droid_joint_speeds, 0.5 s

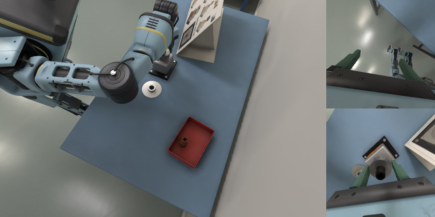R joints 127 16 -88 87 97 -94 -59, 521 -31 953, -1 0 -100, 76 65 -1, 62. L joints 51 114 8 129 126 -97 39, 301 384 1083, 0 0 -100, 0 -100 0, 110. Torso joints 365. Base. Camera 526 -622 1616, 0 44 -90, 100 3 2

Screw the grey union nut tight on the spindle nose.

[-0.07, 0.00, 0.05, 0.01, -0.06, -0.03, -2.09, 0.44, -0.01, -0.01, -0.02, 0.01, -0.02, 0.01, 0.01, 0.00, 0.008, 0.000, 0.000, 0.000]
